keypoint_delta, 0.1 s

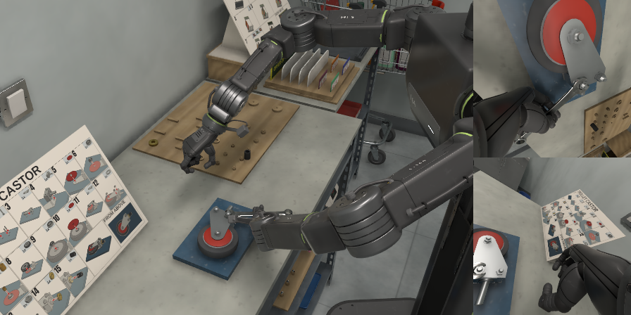R -95 797 985, 0 100 0, -88 0 -48, 15, tips 14 20 91, 14 59 91, 5 36 62, -9 34 56, -18 33 50. L 54 873 928, -1 0 100, 0 -100 0, 0, tips 14 -46 100, 21 -47 104, 4 -39 102, -9 -36 47, -18 -35 43. Base. Camera 938, 0 61 79, 100 0 0

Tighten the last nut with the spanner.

R500500499504500502496500498t499500500i500500500m500500500r500500500l500500500 L496501492508502501508502501t502485491i497511495m500507496r500500500l500500500 B500500500
